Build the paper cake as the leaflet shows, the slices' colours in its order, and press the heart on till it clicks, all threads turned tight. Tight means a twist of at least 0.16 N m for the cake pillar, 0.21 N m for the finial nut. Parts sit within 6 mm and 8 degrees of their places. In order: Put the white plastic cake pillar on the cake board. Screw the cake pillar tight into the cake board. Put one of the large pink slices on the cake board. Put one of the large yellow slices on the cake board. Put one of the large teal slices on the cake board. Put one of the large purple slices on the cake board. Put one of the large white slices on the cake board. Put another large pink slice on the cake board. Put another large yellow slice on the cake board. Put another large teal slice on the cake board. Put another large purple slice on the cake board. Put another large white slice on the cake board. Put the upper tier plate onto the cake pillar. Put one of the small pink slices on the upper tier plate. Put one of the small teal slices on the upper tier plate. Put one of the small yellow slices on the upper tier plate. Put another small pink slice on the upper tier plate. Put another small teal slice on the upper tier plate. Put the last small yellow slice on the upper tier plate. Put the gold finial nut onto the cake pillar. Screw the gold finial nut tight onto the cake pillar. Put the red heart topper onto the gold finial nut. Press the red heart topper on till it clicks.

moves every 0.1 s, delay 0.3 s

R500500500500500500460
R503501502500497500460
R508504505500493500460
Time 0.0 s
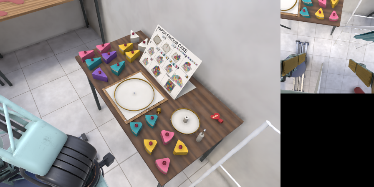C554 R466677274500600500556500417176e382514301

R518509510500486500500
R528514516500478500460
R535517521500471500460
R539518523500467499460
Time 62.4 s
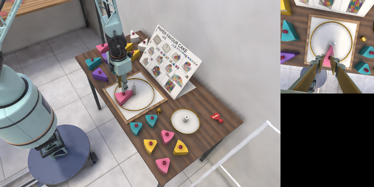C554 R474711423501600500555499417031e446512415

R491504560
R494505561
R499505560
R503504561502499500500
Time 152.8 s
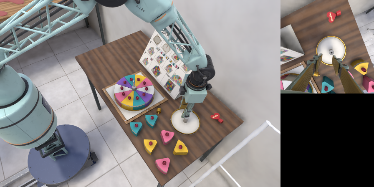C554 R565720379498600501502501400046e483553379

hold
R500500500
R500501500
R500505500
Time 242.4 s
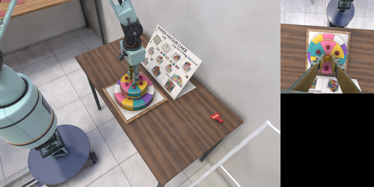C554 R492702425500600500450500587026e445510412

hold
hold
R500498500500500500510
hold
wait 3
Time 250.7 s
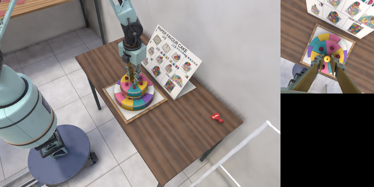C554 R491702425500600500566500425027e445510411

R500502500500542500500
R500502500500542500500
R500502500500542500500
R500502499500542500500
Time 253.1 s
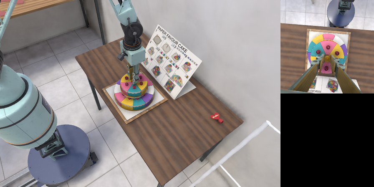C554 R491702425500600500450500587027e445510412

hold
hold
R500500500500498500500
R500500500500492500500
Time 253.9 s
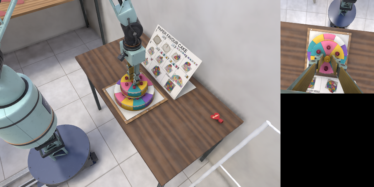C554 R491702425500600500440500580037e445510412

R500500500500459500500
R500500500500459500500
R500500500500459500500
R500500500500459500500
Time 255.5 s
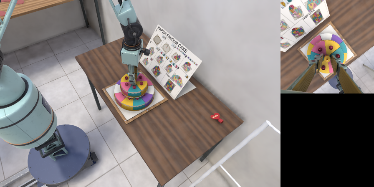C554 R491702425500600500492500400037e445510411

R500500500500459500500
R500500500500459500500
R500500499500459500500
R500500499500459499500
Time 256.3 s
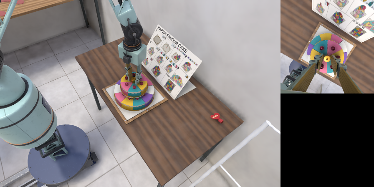C554 R491702425500600501591500459037e445510411

R500500500500459500500
R501500500500459500500
R500500500500459500500
R500500499500459500500
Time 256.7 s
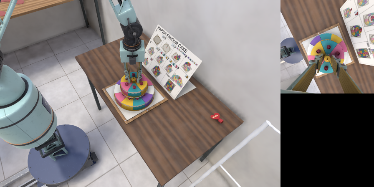C554 R491702425500600500598500519037e445510412

R500500500500459500500
R500500500500459500500
R500500500500459500500
R500500500500459500500
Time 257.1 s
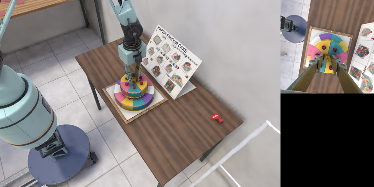C554 R492702425500600500569500572037e445510411

R500500500500461500500
R500500500500468500500
R500500500500477500463
R500500500500488500500
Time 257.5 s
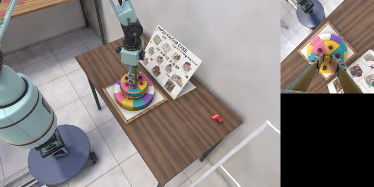C554 R491702425500600500516500599037e445510411

hold
hold
hold
hold
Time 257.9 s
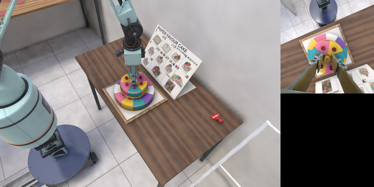C554 R491702425500600500494500600028e445510411

hold
hold
R500500500500508500500
R500500500500518500500
R500500500500529500500
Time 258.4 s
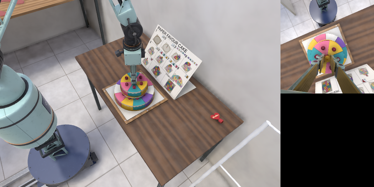C554 R491702425500600500494500600026e445510411

R500500500500537500500
R500500500500541500500
R500500500500541500500
R500500500500541500500
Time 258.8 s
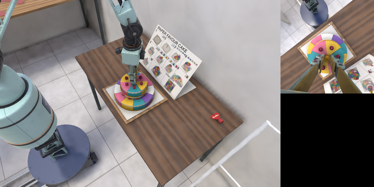C554 R491702425500600500533500594026e445510411

R500500500500542500500
R500500500500542500500
R500500500500541500500
R500500500500541500500
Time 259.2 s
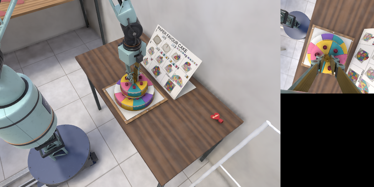C554 R491702425500600500582500558026e445510412

R500500500500541500500
R500500500500541500500
R500500500500542500500
R500500500500542500500
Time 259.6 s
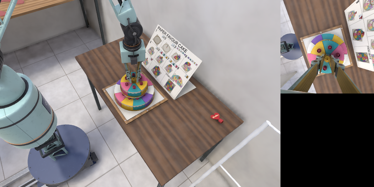C554 R491702425500600500600500500026e445510412

R500500500500541500500
R500500500500541500500
R500500500500541500500
R500500500500541500500
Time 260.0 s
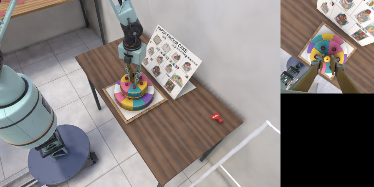C554 R491703425500600500581500442026e445510412

R500500500500541500500
R500500500500542500500
R500500500500542500500
R500500500500541500500
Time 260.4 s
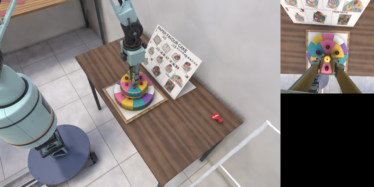C554 R491703425500600500533500406026e445510412

R500500500500541500500
R500500500500542500500
R500500500500542499500
R500500500500541499500
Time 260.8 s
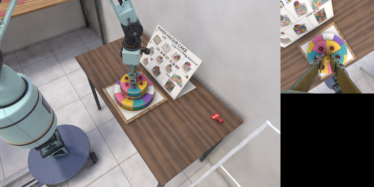C554 R491703425500600500472500404025e445510412

R500500500500541500500
R500500500500541500500
R500500500500541500500
R500500500500541500500
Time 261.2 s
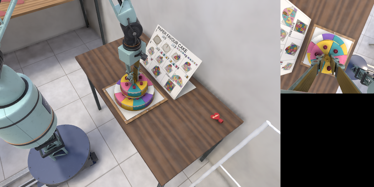C554 R491703425500600500421500438025e445510412

R500500500501542500500
R500500500501542500500
R500500500500541500500
R500500500500541500500
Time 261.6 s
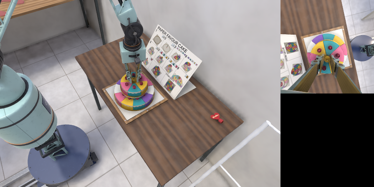C554 R491703425500600500400500495025e445510412

R500500500500541500500
R500500500500541500500
R500500500500539500500
R500500500500530500500
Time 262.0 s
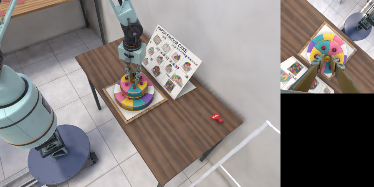C554 R491703425500600500416500554025e445510412

R501500500500520500500
R500500500500510500500
hold
hold
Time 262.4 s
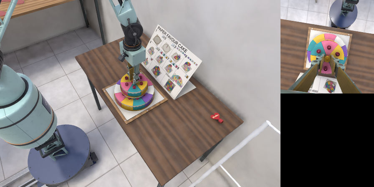C554 R491703425500600500448500585025e445510412

R500500500500500500510
hold
hold
hold
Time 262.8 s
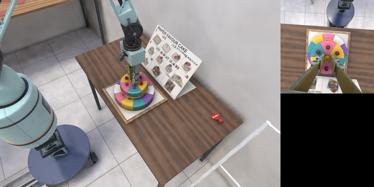C554 R491703425500600500450500587028e445510412

R500500500500498500500
R500500500500492500500
R500500500500484500500
R500500500500473500500
R500500500500465500500
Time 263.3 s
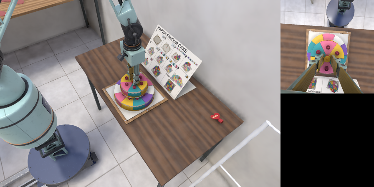C554 R491703425500600500448500586036e445510412

R500500500500461500500
R500500500500460500500
R500500500500460500500
R500500500500460500500
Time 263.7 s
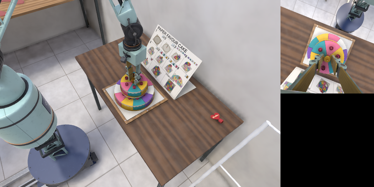C554 R491703425500600500418500557036e445510412

R500500500500460500500
R500500500500460500500
R500500500500460500500
R500500500500460500500
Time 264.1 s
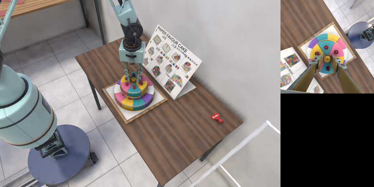C554 R491703425500600500400500500036e445510412

R500500500500460500500
R501500500500461500500
R501500500500461500500
R500500500500460500500
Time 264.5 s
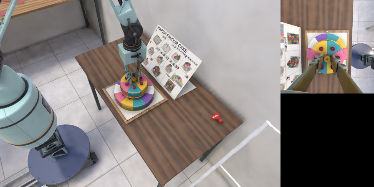C554 R491703425500600500417500444036e445510412

R499500500500460500500
R500500500500460500500
R500500500500460500500
R500500500500461500500
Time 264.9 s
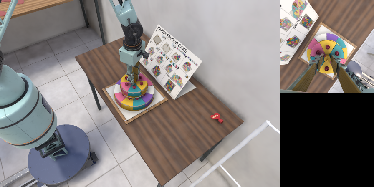C554 R492703425500600500463500407036e445510412

R500500500500461500500
R500500500500462500500
R500500500500469500500
R500500500500478500464
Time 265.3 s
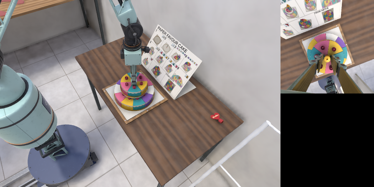C554 R491703425500600500521500402036e445510412

R500500500500489500500
hold
R500500500500500500500
hold
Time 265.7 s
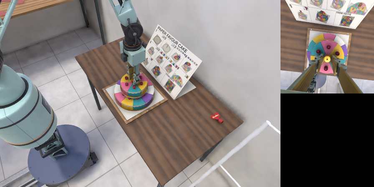C554 R492703425500600500558500419033e445510412

hold
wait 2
R500500500500508499500
R500500500500518499500
R500500500500529500500
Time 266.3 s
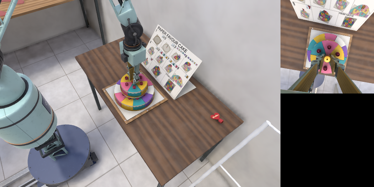C554 R492703425500600500559500419026e445510412

R500500500500536500500
R500500500500540500500
R500500500500541500500
R500500500500541500500
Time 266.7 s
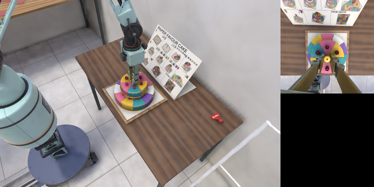C554 R492703425500600500531500405026e445510412

R500500500500541500500
R500500500500541500500
R500500500500541500500
R500500500500541500500
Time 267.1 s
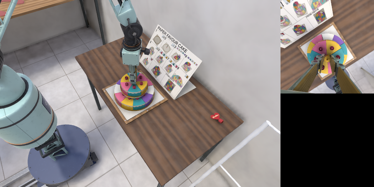C554 R491703425501600500471500404026e445510412

R500500500500540500500
R500500500501541500500
R500500500500541500500
R500501500500541500500
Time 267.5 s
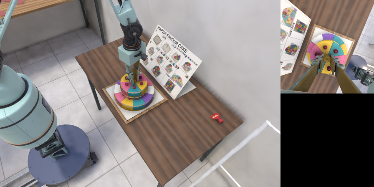C554 R492703425500600500421500438026e445510412

R500501500500541500500
R500500500500541500500
R500500500500541500500
R500500500500541499500
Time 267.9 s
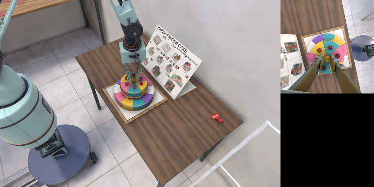C554 R491703425500600500400500494026e445511412

R500501499501540499500
R500501500501536500500
R500500500500531500500
R501500500500525500500
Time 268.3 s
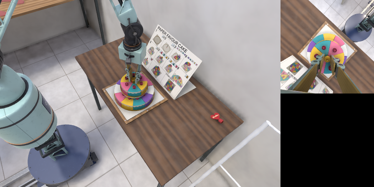C554 R491703425500600500414501550027e445510412

R500500500500519500500
R500500500500513500500
R500500500500508500500
hold
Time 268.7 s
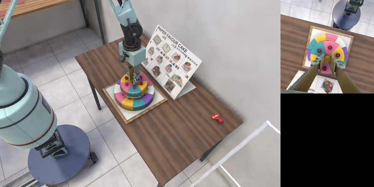C554 R491703425500600500442500581026e445511412

hold
R500500500500500500510
hold
hold
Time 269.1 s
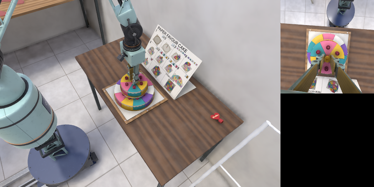C554 R491703425500600500450500587026e445511412

hold
hold
hold
hold
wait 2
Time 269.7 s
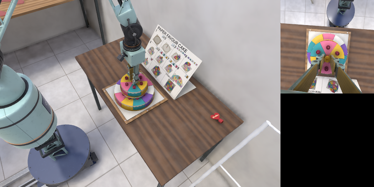C554 R491703425500600500450500587031e445511412

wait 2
R500500500500499500500
R500500500500492500500
R500500500500483500500
R501500500499471500500
R501500500499462500500
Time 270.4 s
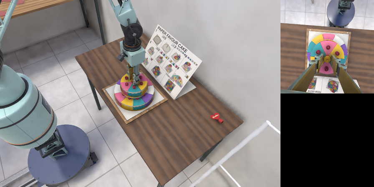C554 R491703425500600500446500584036e445511412

R500500500500459500500
R500500500500458500500
R500500500500458500500
R500500500500458500500
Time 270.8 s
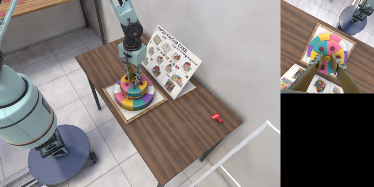C554 R492703425500600500412500547036e445511412

R500500500500458500500
R500500500500458500500
R500500500500459500500
R500500500500458500500
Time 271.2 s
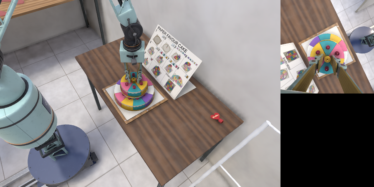C554 R492703425500600500401500486036e445511412

R500500500500458500500
R500500500499458500500
R500500500499458500500
R500500500500460500500
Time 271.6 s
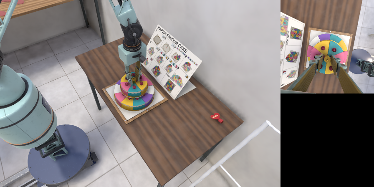C554 R492703425500600500428500431036e445511412

R500500500500467500500
R500500500500477500464
R500500500500488500500
R500500499
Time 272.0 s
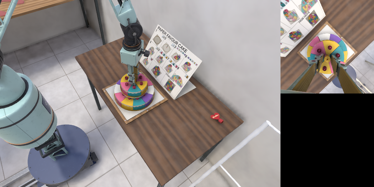C554 R492703425501600500477500403036e445511412

hold
hold
hold
hold
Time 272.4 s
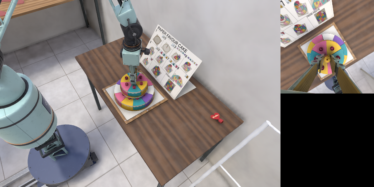C554 R492703425501600500488500401027e445511412

hold
R500500500500509501500
R499499500500519501500
R500499500500530500500
R500499500500538500500
R500500500500541500500
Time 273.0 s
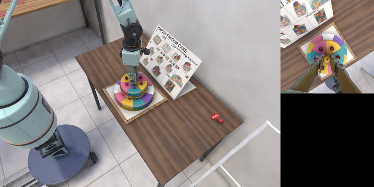C554 R492703425500600500479500402026e445511412

R500500500500542500500
R500500500500543500500
R500500500500542500500
R500500500500542500500
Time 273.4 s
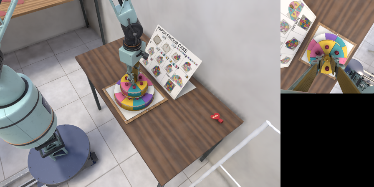C554 R491703425500600500432500427027e445511412

R500500500500542500500
R500500500500543500500
R500500500500542500500
R500500500500542500500
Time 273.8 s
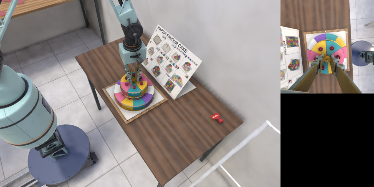C554 R491703425500600500402500479027e445511412

R500500500500542500500
R500500500500540500500
R500500500500537499500
R500500500500531500500
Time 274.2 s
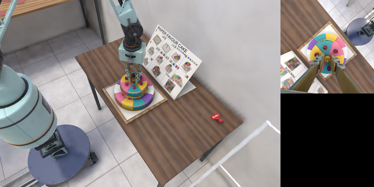C554 R491703425500600500408500540026e445511412

R500499500500524500500
R500499500500518500500
R500499500500511500500
R501499500500506500500
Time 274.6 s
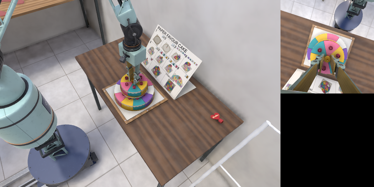C554 R491703425500600500438500579027e445511412

hold
hold
R500500500500500500510
hold
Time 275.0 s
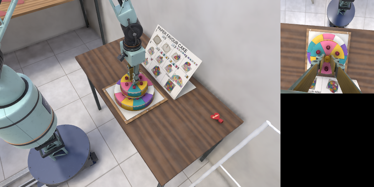C554 R491703425500600500450500587026e445511412

hold
hold
hold
hold
R500500500500492500500
